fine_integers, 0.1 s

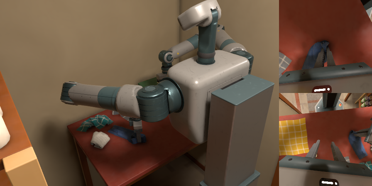R 450 -160 192, -17 5 -98, 27 96 0, 50. L 437 91 21, 8 -5 -100, -85 52 -9, 10. Base. Camera -520 660 980, 73 -46 -50, -56 -82 -7
44960,-16013,19190,-3974,-29386,-394,4972,43728,9089,2114,-15205,26960,-1261,1027,0,0,0

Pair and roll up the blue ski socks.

44977,-15999,19189,-3974,-29384,-394,4972,43887,8911,1940,-15201,26963,-1058,527,1,0,2
